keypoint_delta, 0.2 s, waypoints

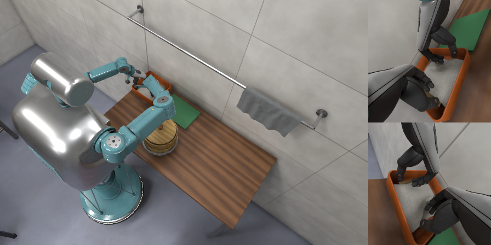R -119 1308 961, -2 99 -12, 20 12 97, 25, tips 15 27 124, 21 67 125, 4 67 125. L -208 1308 1022, -11 99 -5, -89 -12 -44, 25, tips 15 -27 124, 21 -67 125, 4 -67 125. Base. Camera 1372, 5 87 50, 100 -6 0

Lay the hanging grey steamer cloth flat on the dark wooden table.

R500484499499499496501501504t500498500i500501500m500500500 L499484500496499498504501502t500500500i500499500m500499500
